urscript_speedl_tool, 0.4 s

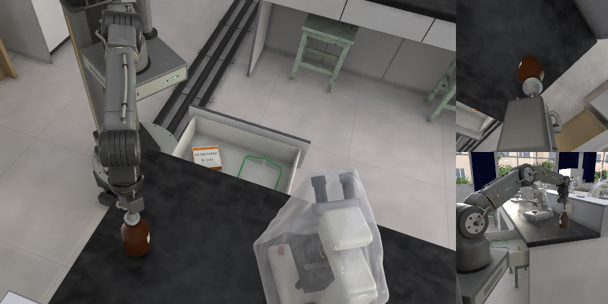R -148 758 388, 6 96 -28, -79 -13 -60, 0. Camera 1094, 7 78 62, 100 -9 0

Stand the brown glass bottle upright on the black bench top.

speedl(in_tool([0.033, 0.018, 0.056, 0.00, 0.00, 0.00]), a=5)
rq_move(255)
